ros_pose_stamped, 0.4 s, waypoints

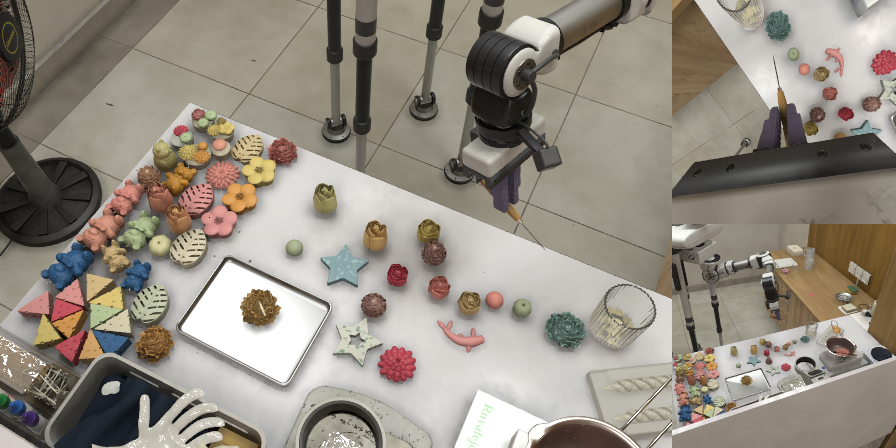R 780 -178 917, 24 13 -96, 42 -91 -1, 10. Camera 1210 -548 1681, -51 14 -85, 30 95 -2
pose: {position: {x: 0.7800, y: -0.1776, z: 0.9175}, orientation: {x: -0.968, y: -0.210, z: -0.132, w: 0.036}}
gripper: {position: 0.0103}

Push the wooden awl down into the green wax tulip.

pose: {position: {x: 0.7180, y: -0.2592, z: 0.9532}, orientation: {x: -0.971, y: -0.209, z: 0.114, w: -0.021}}
gripper: {position: 0.0000}
